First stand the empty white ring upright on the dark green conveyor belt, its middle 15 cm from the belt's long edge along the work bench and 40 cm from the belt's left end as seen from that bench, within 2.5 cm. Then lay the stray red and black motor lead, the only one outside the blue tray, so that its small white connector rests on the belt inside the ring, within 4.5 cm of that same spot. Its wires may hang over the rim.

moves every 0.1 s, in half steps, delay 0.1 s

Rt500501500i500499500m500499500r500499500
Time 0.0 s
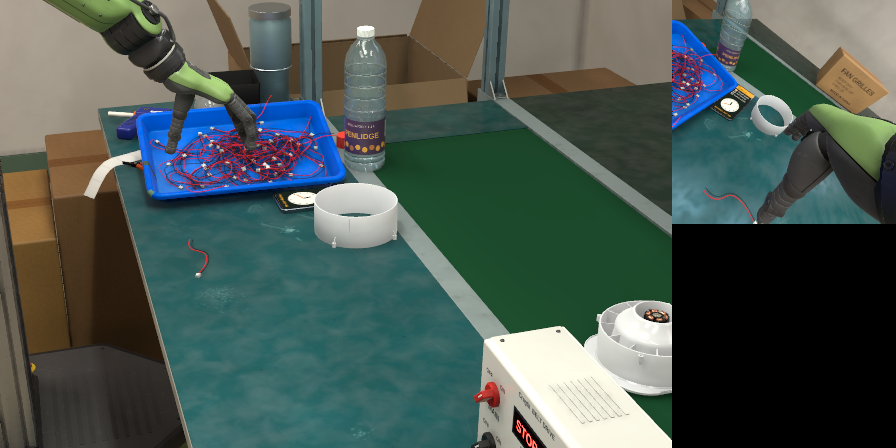C525 R455646632500600500596500529096t515488623i521606624m504606625r487607622e390549586

R512492507502496496500t500509501i500491501m500491500r500491500
R535482518503492490500t500511501i500487501m500488500r500488500
R554474527505490484500t500515501i500486501m500488500r500488500
R564470533507488480500t500513500i500488500m500488500r500488500
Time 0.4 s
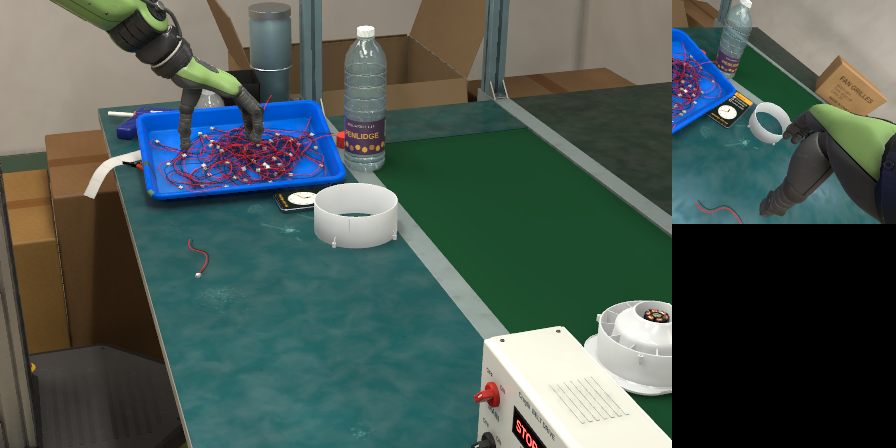C525 R460643634505600502594495533084t515497624i521595625m504597625r487597622e392550586

R568466534509490476500t500513500i500488500m500488500r500488500
R568466534511492473500t500513500i500489500m500488500r500488500
R566466535511494473500t500511500i500490500m500488500r500488500
R566466535511496473500t500503500i500499500m500499500r500494500
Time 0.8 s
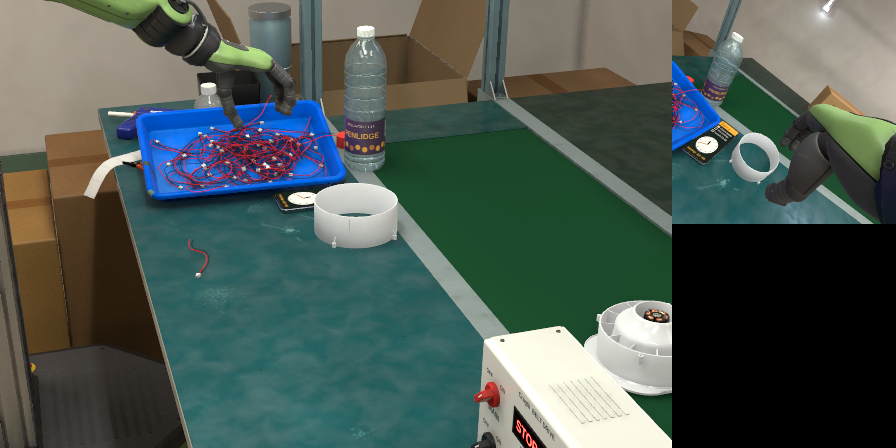C525 R475636642523597509589476538053t515513624i521580626m504582625r488582622e392556589

R564468531511500475500t500507499i500497499m500499499r500495500
R560472529511502477500t500498500i500499500m500499500
R549476525509502482500t500503500i500495500m500496500
R541482520507504486500t500500501i500498500
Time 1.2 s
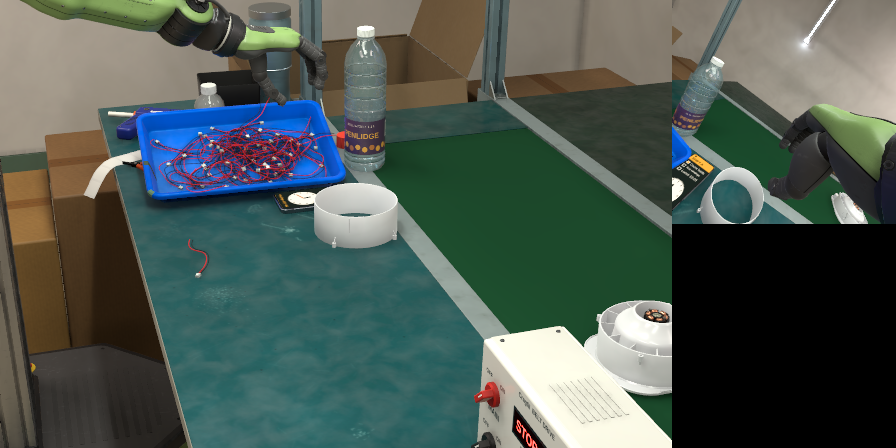C525 R489629648539590517583457536045t515518624i521577625m504579625r488576622e392566595

R527488515503504490500t500503500m500500499
R512494507t500508499i500497500m500499500
Rt500499500i500501500m500498500
Rt500498500i500501500
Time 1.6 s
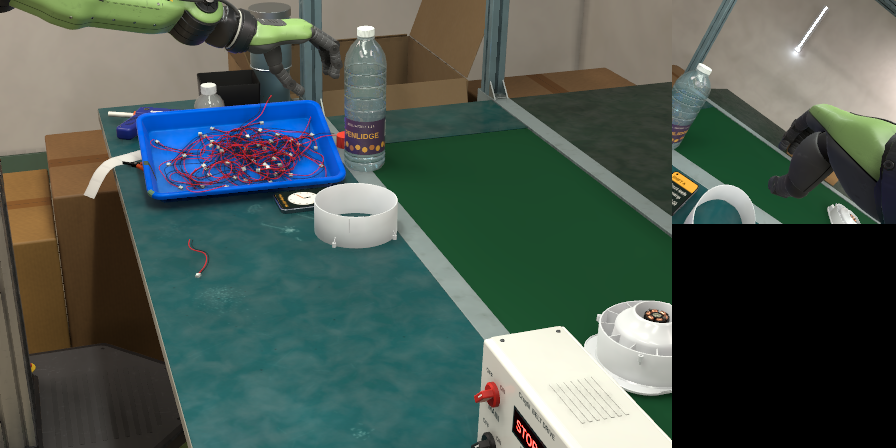C525 R494626651545588518581452533038t515522624i521574625m504577625r488576622e393572599

hold
R500504500
R500514500e500512498
R500524502e502524498
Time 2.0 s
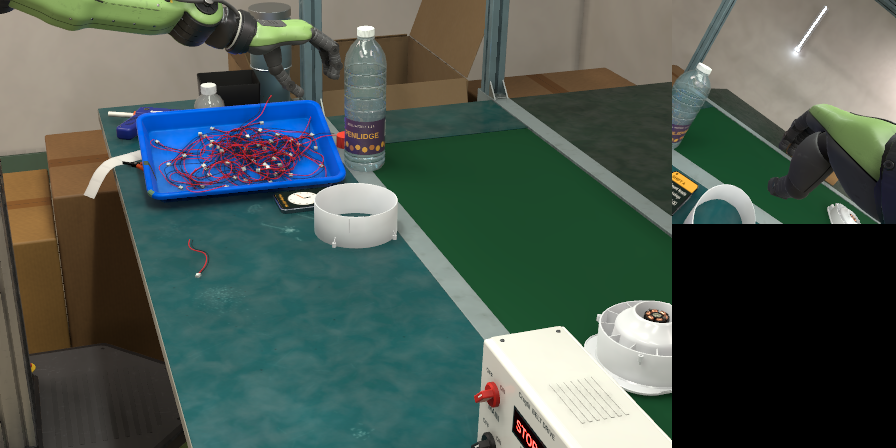C525 R494627651545588518581452533042t515519624i521575625m504575625r488576622e393573599

R500536502e502536498
R500544500e498544502
R500554500e494554508
R500552500e494552506
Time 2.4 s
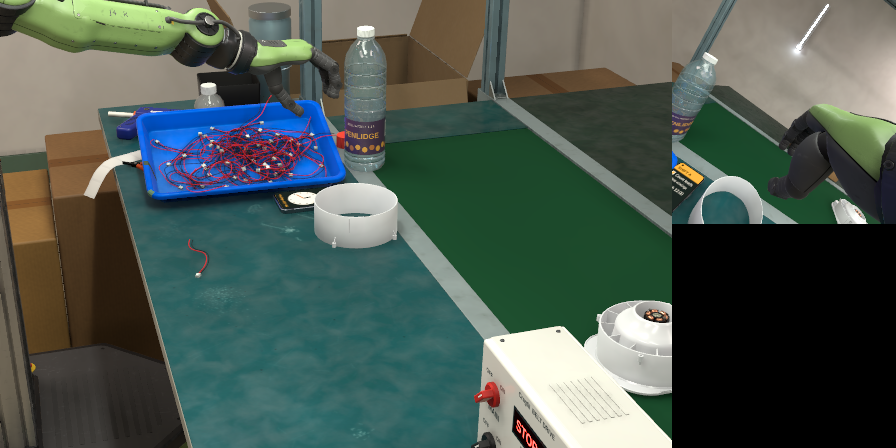C525 R494636651545588518581452533042t515518624i521575625m504575625r488576622e393580599

R502548502e498548504
R502544502e500544500
R502546502e500544500
R500544500e500542500
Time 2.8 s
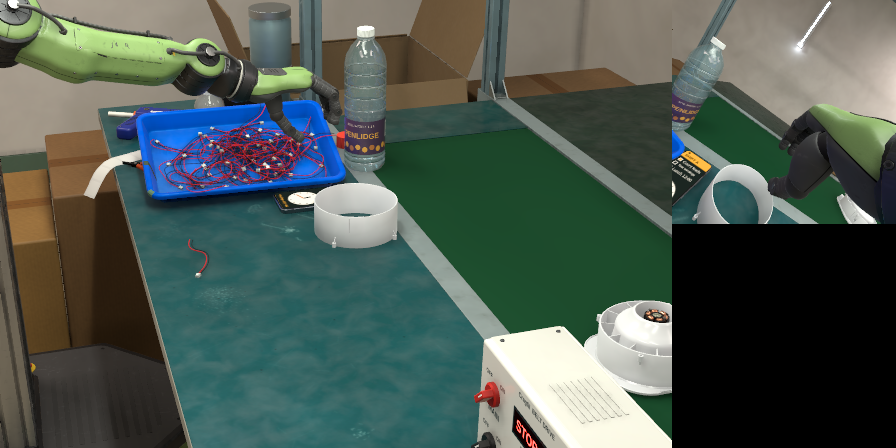C525 R494646651545587518581451533042t515518624i521575625m504575625r488576622e392591600

R500544500e500544500
R500544502e500542500
R500546502e498546502
R502544502e500544500
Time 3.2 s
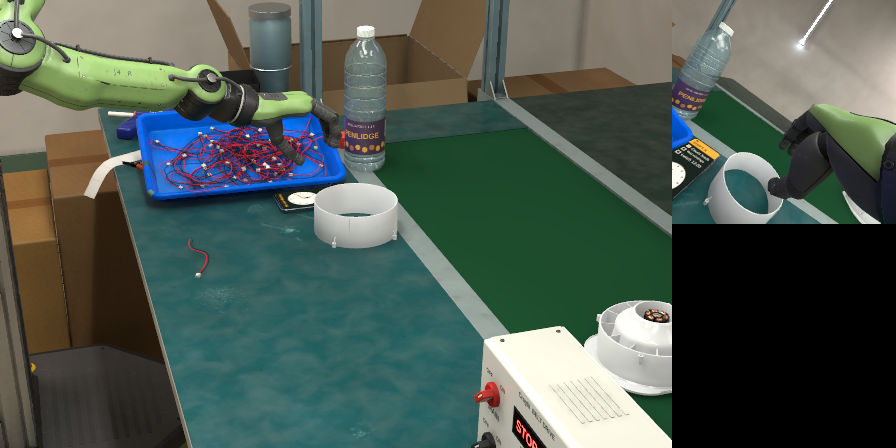C525 R494656651545587518581451533042t515518624i521575625m504575625r488576622e392601600

R502546500e500544500
R500544500e500544500
R500540502e502538496
R500528502e506530492
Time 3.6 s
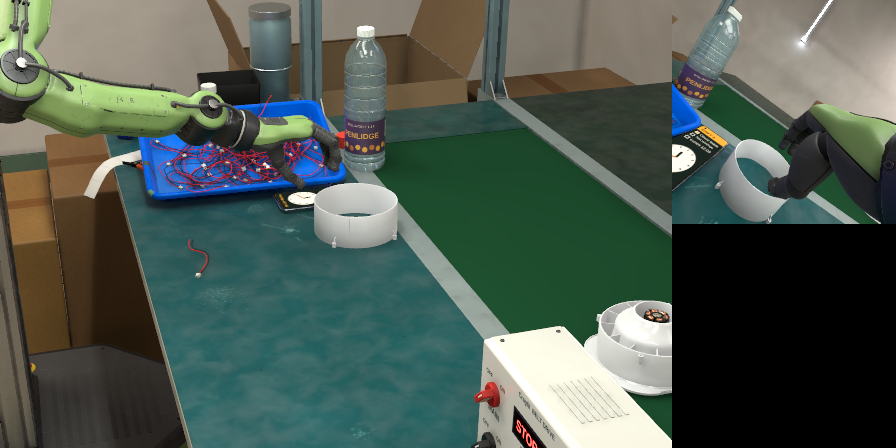C525 R494666651545587518581452533042t515518624i521575625m504575625r488576622e392611600

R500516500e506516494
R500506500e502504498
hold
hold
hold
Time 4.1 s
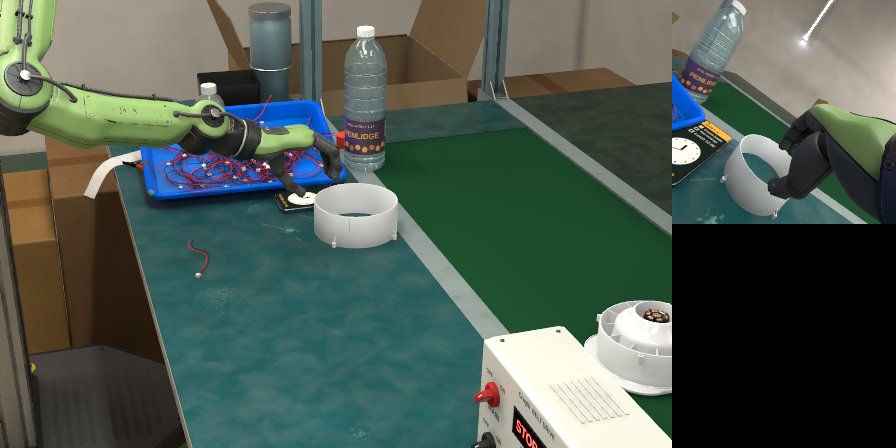C525 R494669651545588518581452533042t515518624i521575625m504575625r488576622e393615599

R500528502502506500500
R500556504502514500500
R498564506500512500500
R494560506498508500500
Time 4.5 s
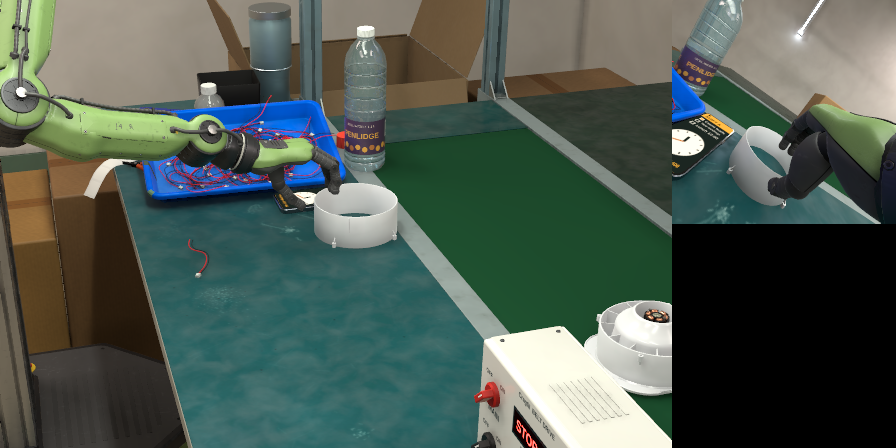C525 R494677651546587516583451528042t515518624i521575625m504575625r488576622e390622604

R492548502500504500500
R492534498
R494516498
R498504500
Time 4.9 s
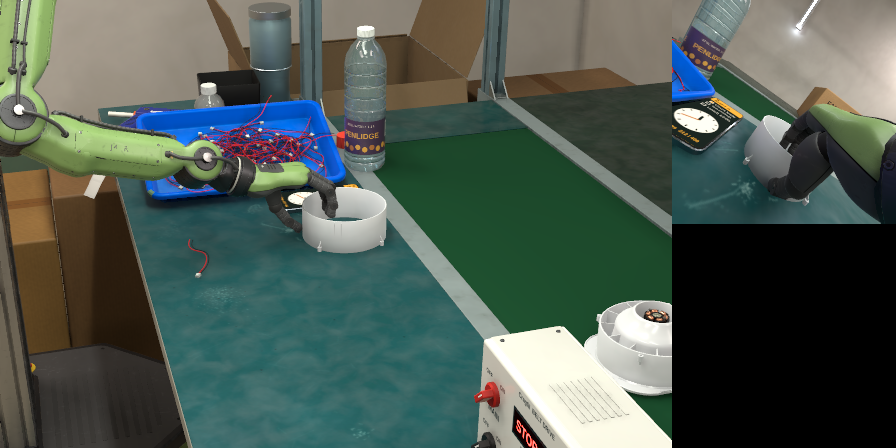C525 R492686651546587514584451525042t515518624i521575625m504575625r488576622e386630613

R500500500
hold
R500500498
R493500490500498500500
R487500483500494500500
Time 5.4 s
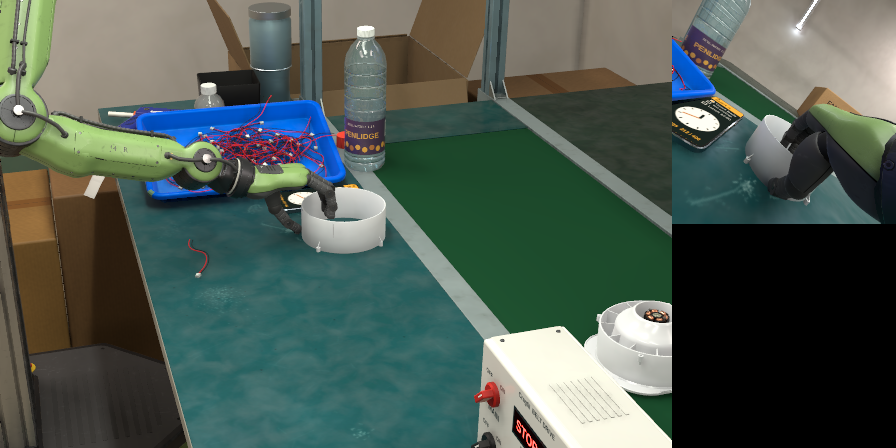C525 R492686651546587514584451526042t515518624i521575625m504575625r488576622e386630613

R483500479500492500500
R483500477500492500500
R485500481500492500500
R489500485500494500500
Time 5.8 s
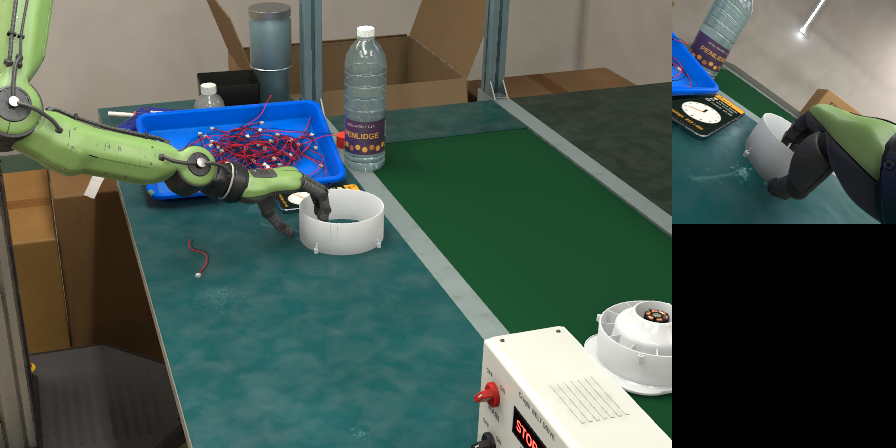C525 R489686647546587517582451530042t515518624i521575625m504575625r488576622e386625607

R494500492
hold
hold
hold
Rt500506501i500498501m500497501r500497500
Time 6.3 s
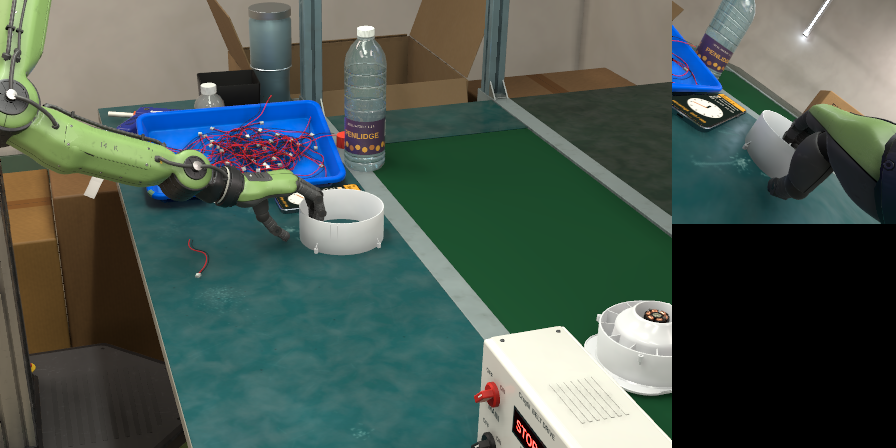C525 R487686645545587518581452532042t515518624i521575625m504575625r488576622e386623605

Rt500510500
Rt501511499
Rt501511498i500496500m500497500
R500500500t502511498i500495500m500496500
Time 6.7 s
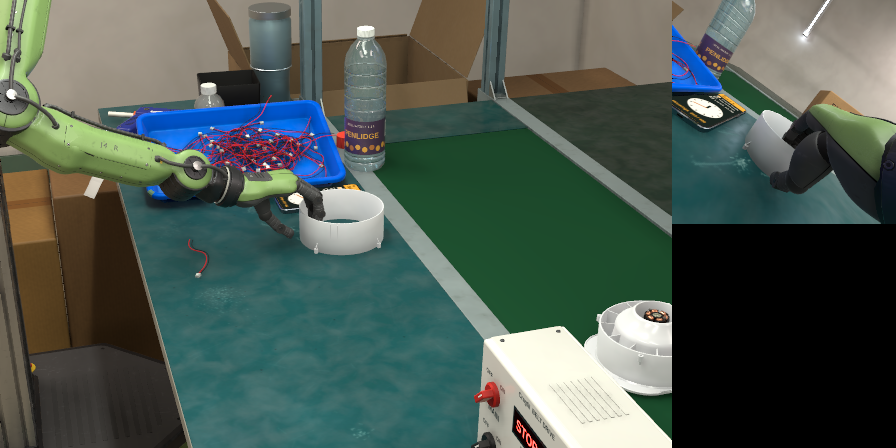C525 R487686645545587518581452532030t516528624i521574626m504572626r488573622e386623605

Rt502511498
Rt502510497i500495499m500496499
Rt502510496
Rt502510497
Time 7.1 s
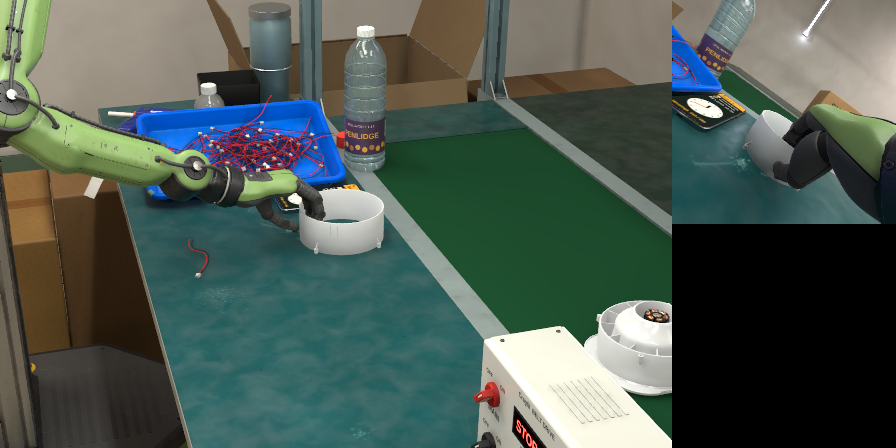C525 R487686645545587518581452532012t518540621i521567626m504568625r488573622e386623605

Rt501508498m500499500
Rt501507498
Rt501507497
Rt501507497
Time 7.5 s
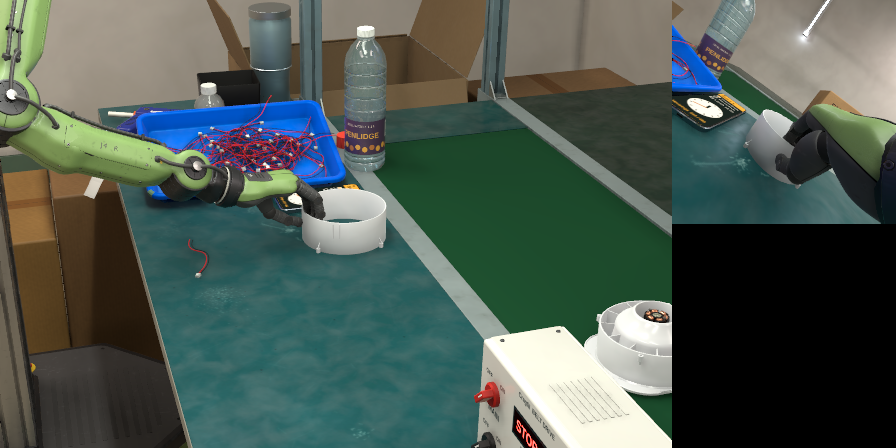C525 R487686645545587518581452532002t519550619i521566625m504566625r488573622e386623605

Rt500507497
Rt499506497i500499500
Rt498506497i500498500
R500498500
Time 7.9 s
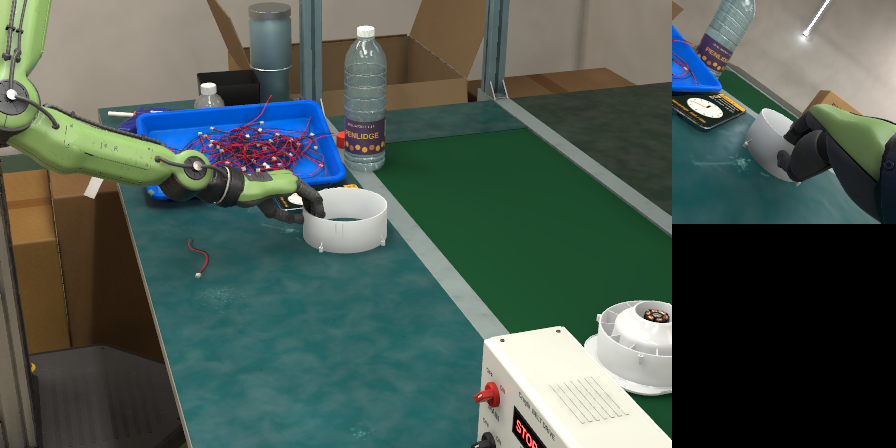C525 R487686645545587518581452532000t519554617i521568625m504566625r488573622e386623605

R504488502500498500500t499505498
R510472503m500499500
R516462505500496500500
R516458505500496498500
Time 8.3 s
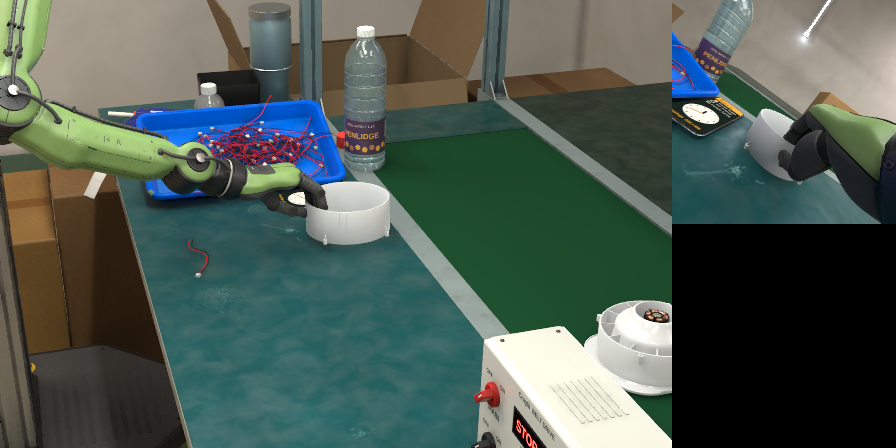C525 R489682645544588519581452533000t518555617i521568626m504567625r488573622e387621603

R512472503500496498500
hold
R500498502
hold
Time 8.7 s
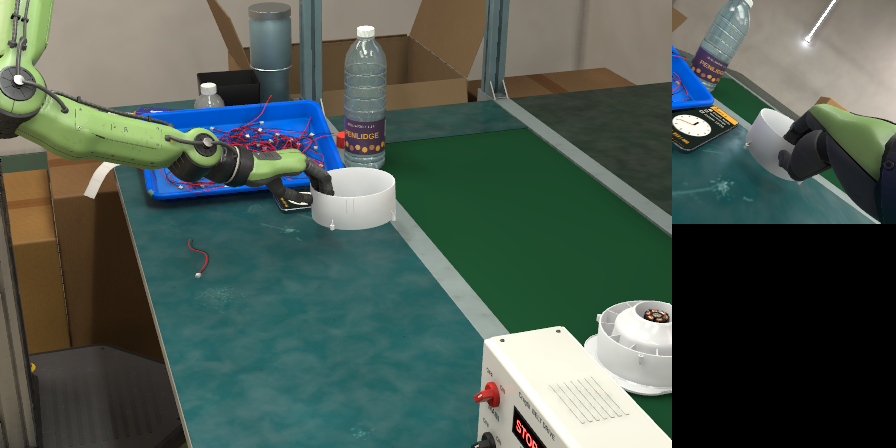C525 R491677646545587520580451535000t518555617i521568626m504567626r488573622e390617600

R502500502500502500500
R516500507500508498500
R537500516502518496500
R559502525502526498500
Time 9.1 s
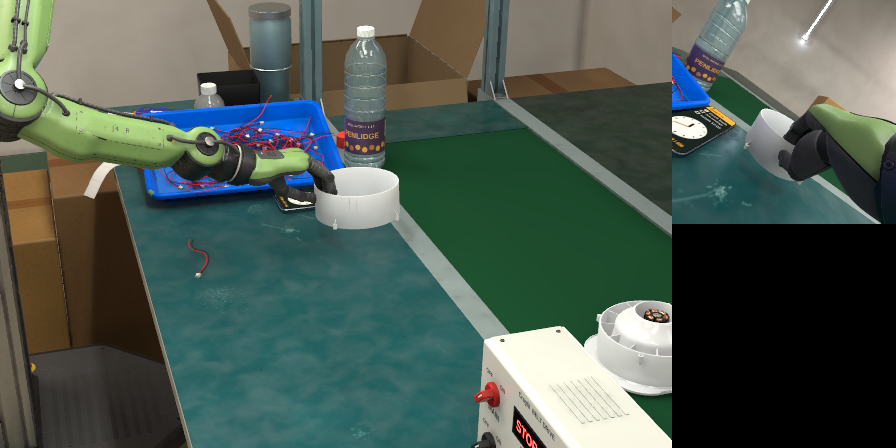C525 R493677647546587518581451532000t518555617i521568626m504567626r488573622e390619601

R578502534502530498500
R588500539502530500500
R592500543502526502500
R592500543502520504500
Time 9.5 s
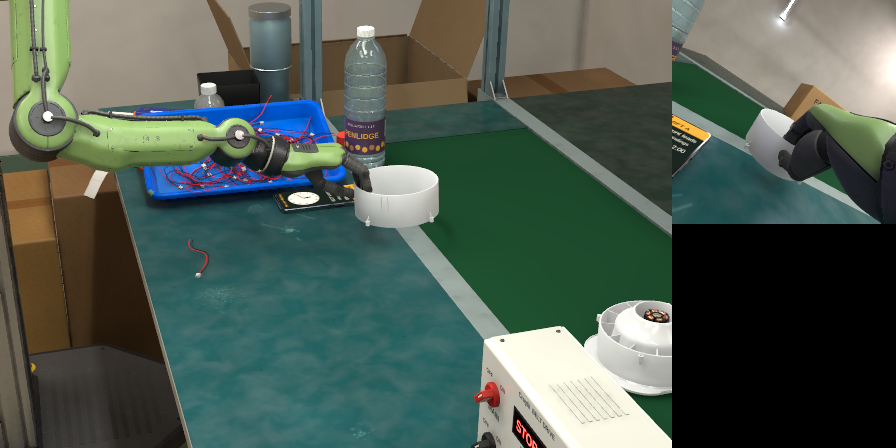C525 R510678654549587509586450513000t518555617i521568626m504567626r488573622e396634618

R592498541502514502500
R592498537502510502500
R592498535502506500500
R592500535502504500500
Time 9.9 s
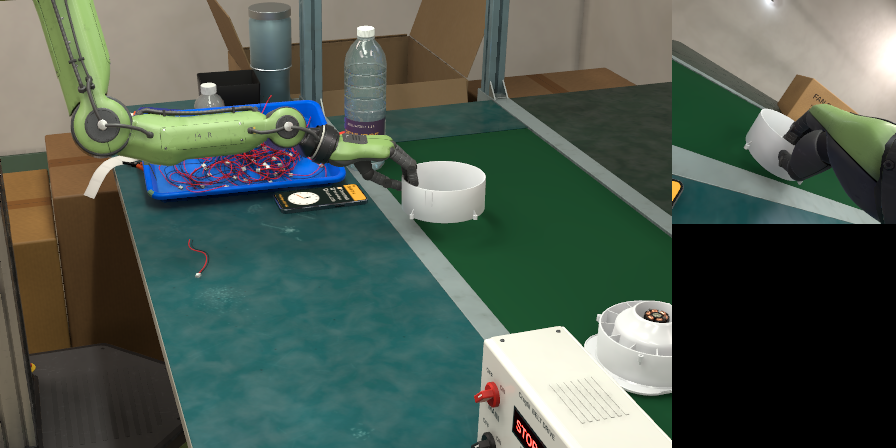C525 R530678663548588506588452503000t518555617i521568626m504567626r488573622e413641637

R590500535502502498500
R580504532
R565512527504500498500
R543524518
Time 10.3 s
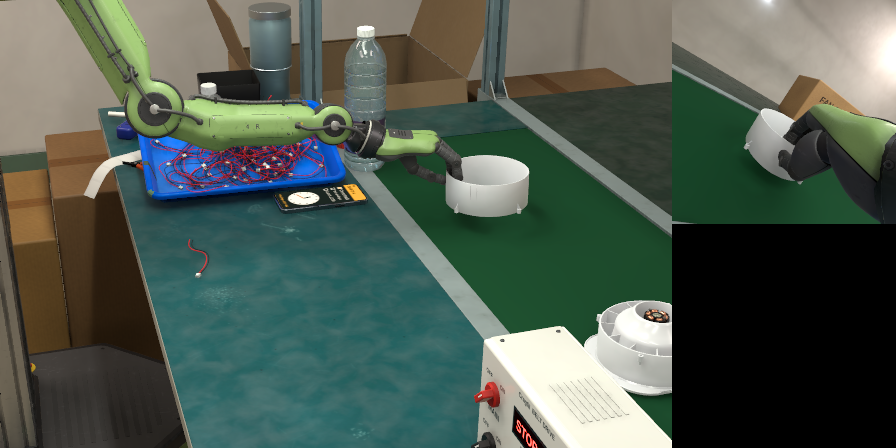C525 R549679670549587506587451501000t518555617i521568626m504567626r488573622e431639652

R522530507500500502500
R508530502
R504524500
R500516500
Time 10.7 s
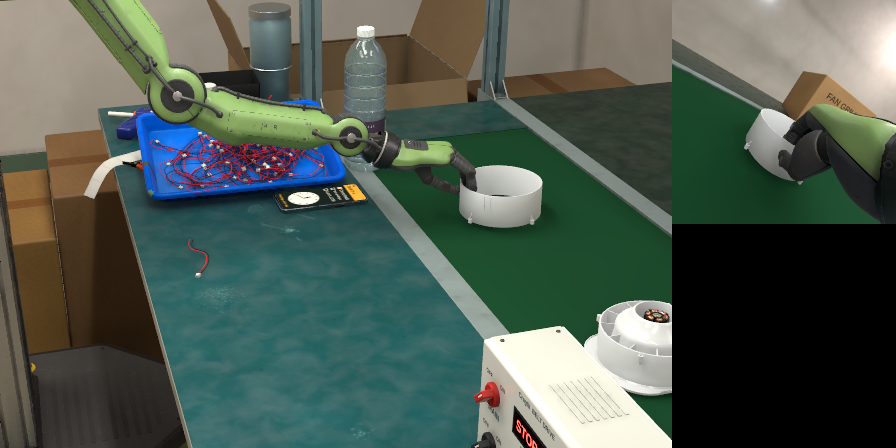C525 R553685672548587507588452501000t518555617i521568626m504567626r488573622e439635658

hold
hold
R500500498498500502500t501506497i500498500
Rt500502499i500499500m500499500
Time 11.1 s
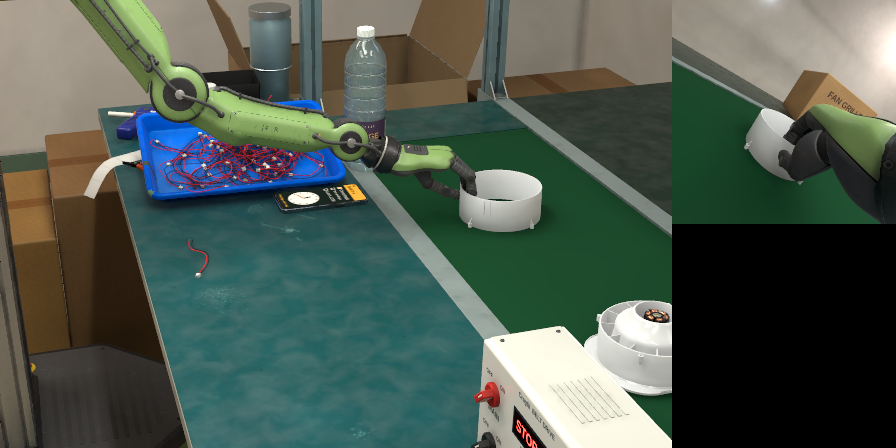C525 R553687672548588507588452501000t518555617i521568626m504567626r488573622e440634658

R500498500500500500500t500499500i500501500m500501500
Rt500497501i500501500m500502500r500502500
Rt500497501i500503500m500504500r500504500
Rt500496501i500504500m500505500r500505500
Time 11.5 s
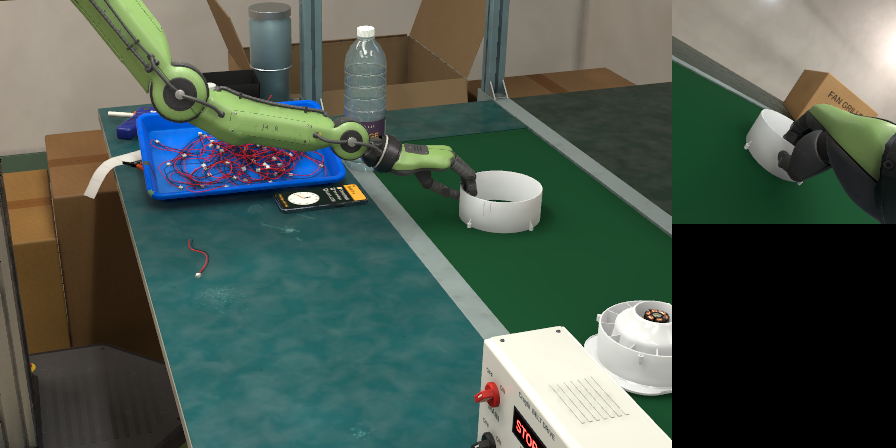C525 R553687672547588507588452501000t518554617i521570626m504568626r488574622e440634658

Rt498479505i500510500m500510500r500510500
Rt498469506i500512500m500512500r500512500
Rt498470505i500507499m500507499r500508500
Rt499479502i500501499r500501500
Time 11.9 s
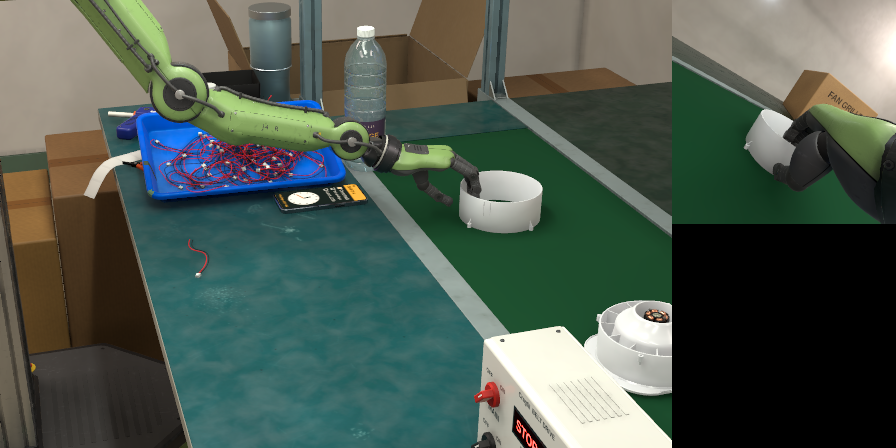C525 R553687672547588507588452501034t516531623i521581626m504579626r488585622e440634658

Rt499489501m500499500r500496500
Rr500494500
Rt500497500i500499500r500495500
R500500500
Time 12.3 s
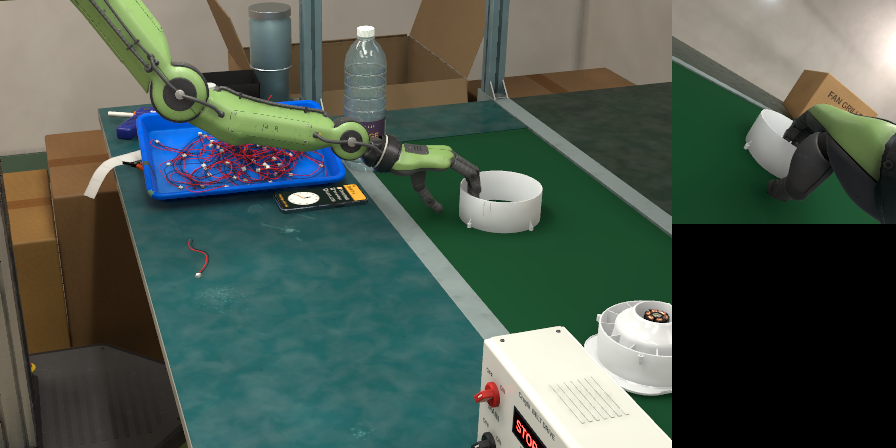C525 R553687672547588507588452501049t515515624i521580625m504580625r488582622e440634658

Rt500499500
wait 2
R500498500
R500486500e500486500
R500468500e500468500
R500454500e500458500
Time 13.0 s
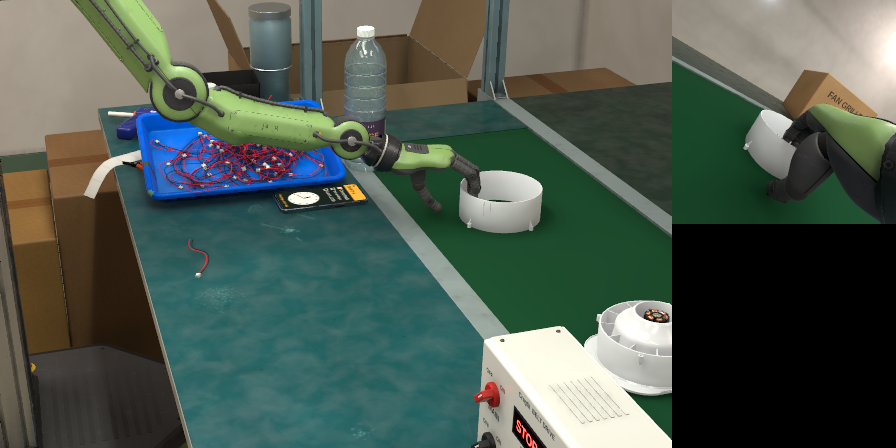C525 R553686672547588507588452501050t515514624i521579625m504579626r488580622e440633658

R498450500e498458498
R500452500e498458498
R500458500e500458500
R500474500e504460504
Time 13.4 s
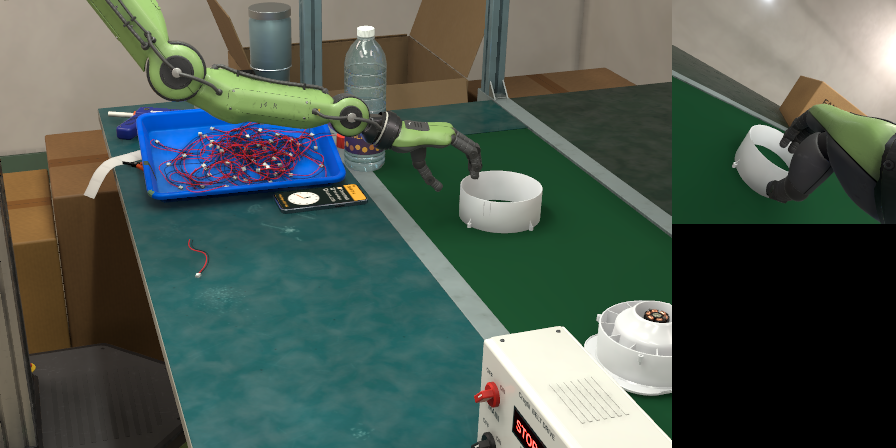C525 R553675672548588507588452501050t515514624i521579625m504579626r488580622e440624658

hold
hold
hold
hold
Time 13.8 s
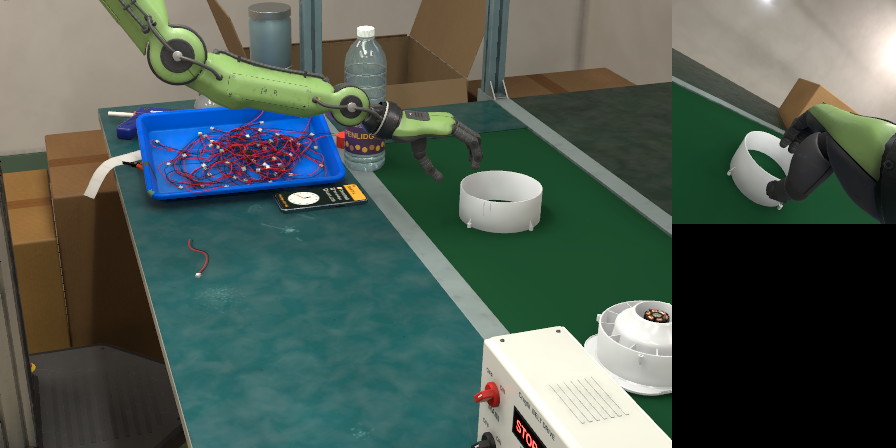C525 R553672672547588507588452501050t515514624i521579625m504579626r488580622e440619658

hold
Ri500501500
Rt500495501i499506501m500491496r500496499
Rt500486501i497515501m501474482r500478490
Rt500479500i495522499m502466463r502463471
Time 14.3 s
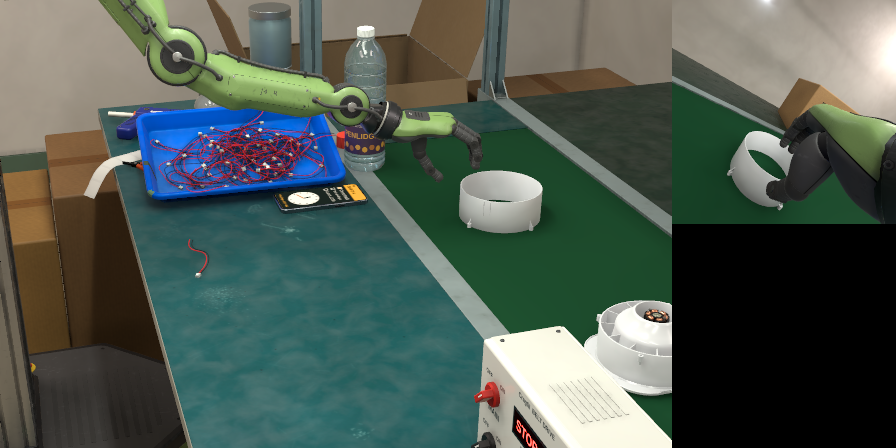C525 R553672672547588507588452501051t515513625i521581625m504578625r488579622e440619658

Rt500479498i495520498m502475457r502466453
Rm501489468r502482456
Rm500498488r501496473
Rm500500494r501499492
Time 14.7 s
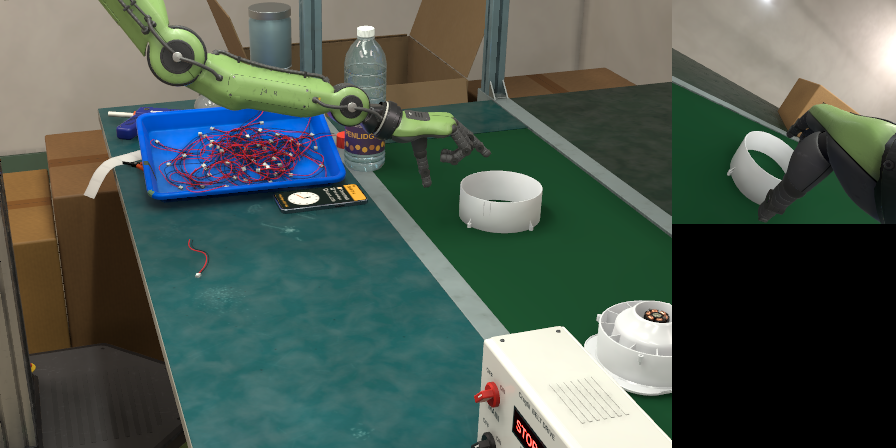C525 R553672672547588507588452501069t515490624i515605624m506544580r490540577e440619658

Rr500500497
R492498494500500498500t500506501i500493501
R471494481500500494500t500511501i500488501
R446494467500498492500t500513501i500488501
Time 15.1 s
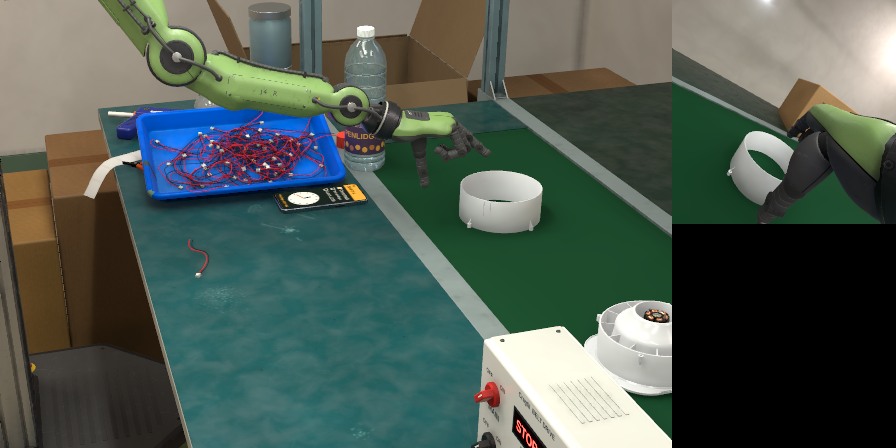C525 R553672672548587507588452501069t515489623i515602625m506544574r490540567e439619658

R425496454500496492500t500511498i500493499
R415498448498496492500t500511492i500492490
R411500447496494494500t500513484i500490485
R409502449496492498500t501510484i501490483
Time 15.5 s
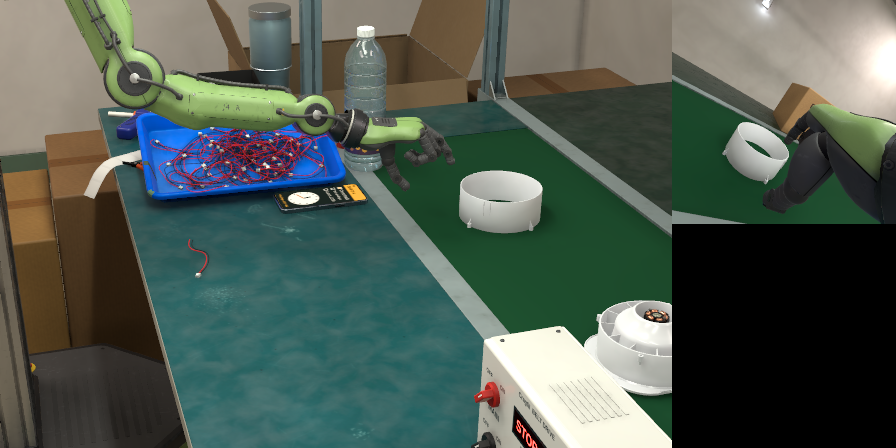C525 R538671662553585507585447504045t515506622i515588624m506544574r490540566e422626645

R409504451496492500500t501511489i501491490
R407504451496490502500t501512496i501490496
R407504453496490504500t501511498i501490499
R407506453496488508500t500503499i500499499
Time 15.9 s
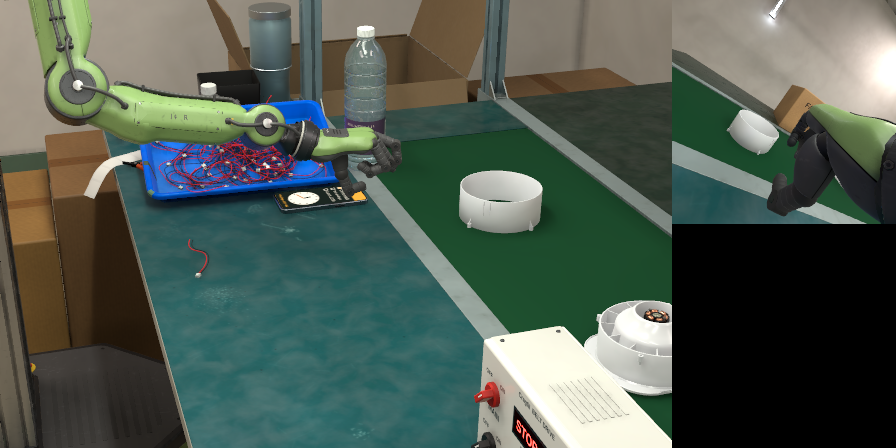C525 R518671651552585508584447511024t516520607i516574608m506544574r490540566e404624628

R408506455497488510500t500500499i500499499m500500498r500501498
R408504455497486514500t500498500i501495500m500499500r500501500
R407504453497488518500t501502500i501496500m500500501
R409506453495490522500t501503500i501496500m500500501r500500501
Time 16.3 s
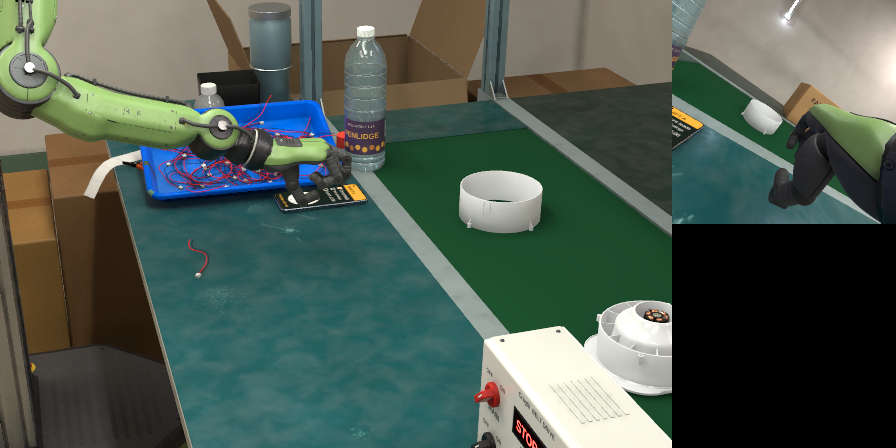C525 R498672641545589510587454520018t517524606i517570607m506544573r490541565e391613610

R411510455493492526500t501504500i500498500
R413514452494498530500t500503500
R415520450492504532500t499500500i499500500
R417524450492510532500t499501499i500497499m500500499r500500499
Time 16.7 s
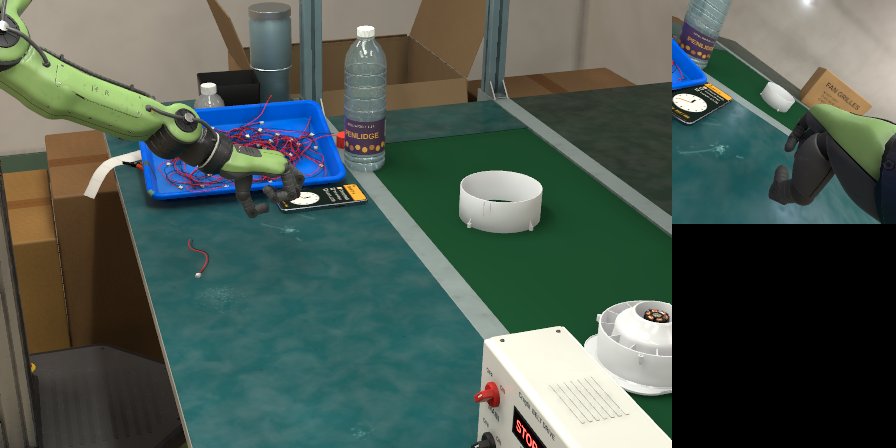C525 R478675631526596508592473527012t518528606i518565607m506544574r490541566e387595595

R419528450494516530500t500499500i500499500m500500501r500499500
R425528452493520526500t500502500i500497500m500500499r500500499
R436526457495522522500t500500501i500500501m500500501r501500500
R446522465497522518500t500503499i500498499m500500499r500500499
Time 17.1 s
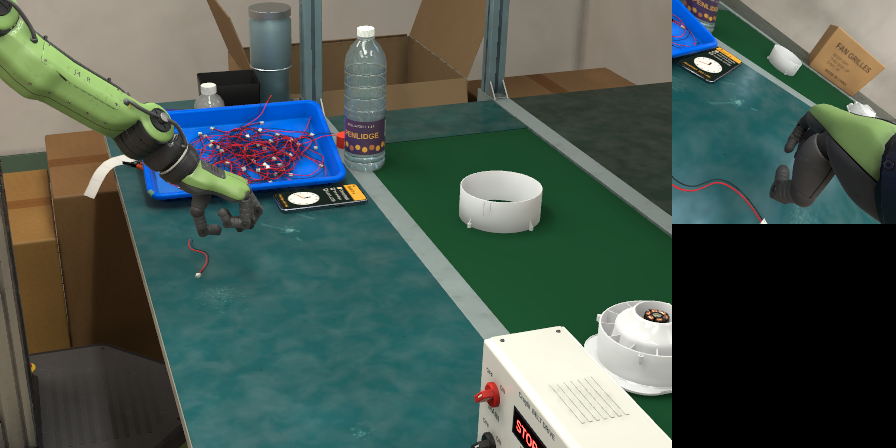C525 R460681620504600502598495517011t517528606i518564607m506543574r490540566e386584589

R459518474499518512500t501501500i500501500m500500501r500500501
R471512483498514508500
R486504493t500499501
R496500498
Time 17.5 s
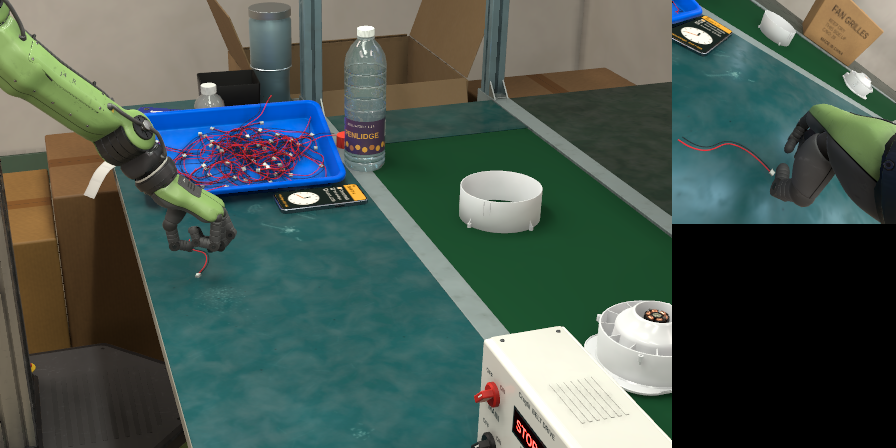C525 R450685614495600501600505503009t518530606i518564607m506543574r490540566e384583589

R500500500500500500500
hold
R500504500500502500500
R500514498500508498500
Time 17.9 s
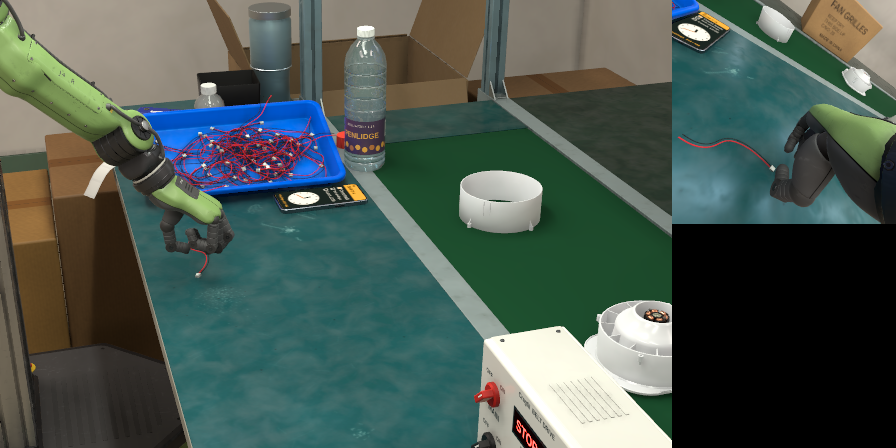C525 R450685614494600501600506502010t517529606i518565608m506543574r490540566e384582589

R502526498500512496500
R502534498502512496500
R500536500502508496500
R500530500500506496500
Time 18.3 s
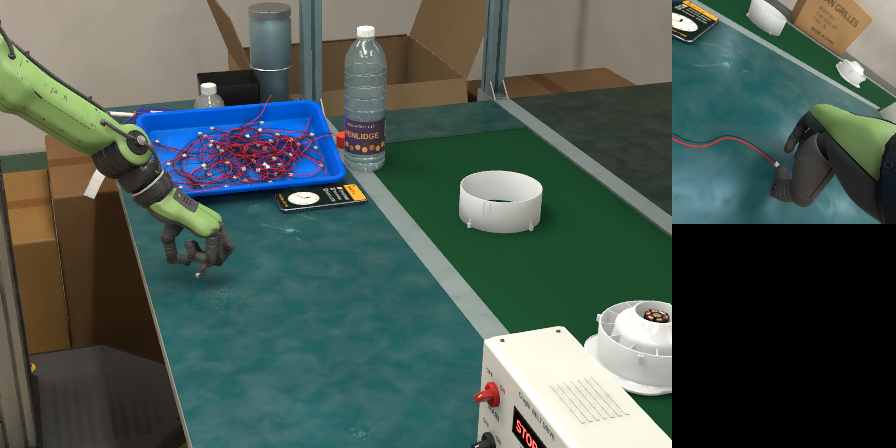C525 R450691614497600502600503494010t517529606i518565608m506543574r490540566e379590593

R502520500
hold
hold
hold
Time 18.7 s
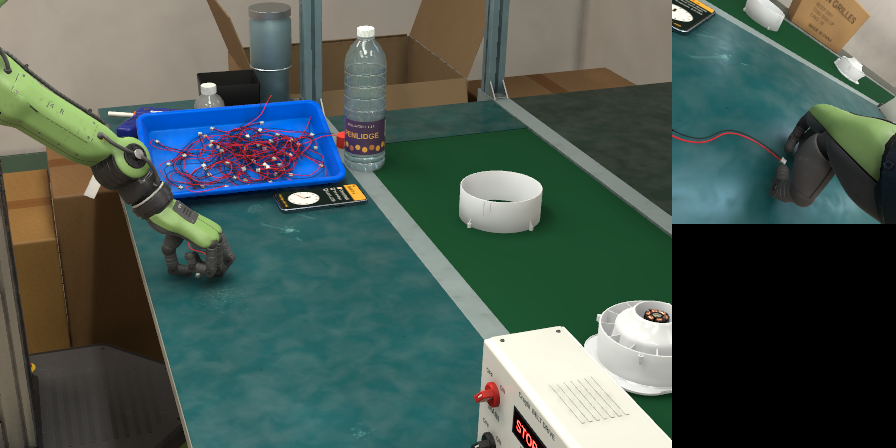C525 R450695614498600501600502492010t517529606i518565608m506543574r490540566e376596597

Rt500505500i500495500
hold
hold
Ri500495500
Rt500501500i501495500
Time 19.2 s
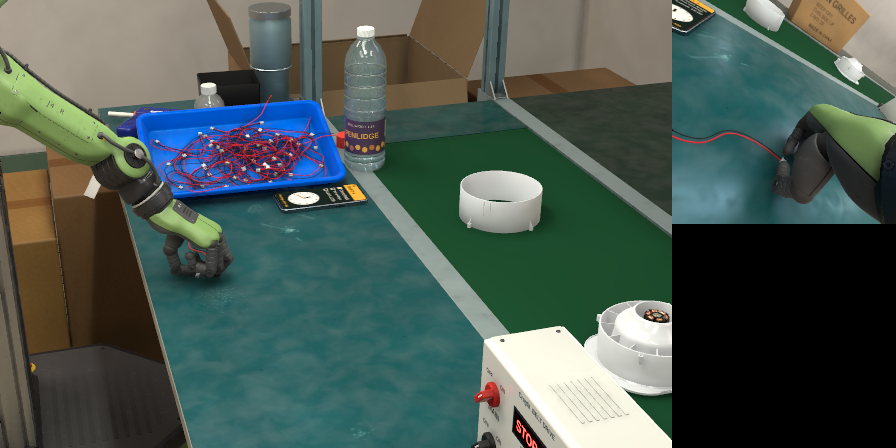C525 R450695614498600501600502492003t517534607i518560608m506543574r490540566e376595597

Rt500501500i501495500
Rt500503500i501495500
Rt500503500i500495500
Rt500503500
